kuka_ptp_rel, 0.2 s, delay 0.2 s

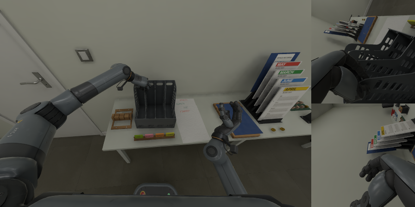R joints -32 19 -6 119 -114 -44 -114, 441 -325 388, 79 12 60, 27 -95 -16, 56, tips 17 9 124, 27 81 125, 6 82 125, -13 40 67. L joints 58 46 -51 83 94 -52 -67, 690 85 270, 42 -8 -90, 7 100 -6, 8, tips 17 -35 123, 25 -60 124, 6 -59 125, -13 -42 57. Torso joints 749. Base. Head 1 48. Camera 130 1 742, 67 1 -74, 1 -100 0

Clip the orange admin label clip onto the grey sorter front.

R: PTP_REL {A1 2.02, A2 0.05, A3 -2.70, A4 -0.32, A5 4.44, A6 0.37, A7 13.19}
R: GRIP(27.4)
R: SET_thumb({thumb_x 0.0, thumb_y 7.2, thumb_z 0.0})
R: SET_index({index_x -0.7, index_y -1.9, index_z 0.0})
R: SET_middle({middle_x 0.0, middle_y -0.8, middle_z 0.0})
L: PTP_REL {A1 -2.74, A2 4.73, A3 4.84, A4 2.34, A5 6.64, A6 -2.69, A7 2.41}
L: GRIP(22.2)
L: SET_index({index_x -0.4, index_y 1.5, index_z -0.7})
L: SET_ring({ring_x 0.1, ring_y 0.6, ring_z 3.4})
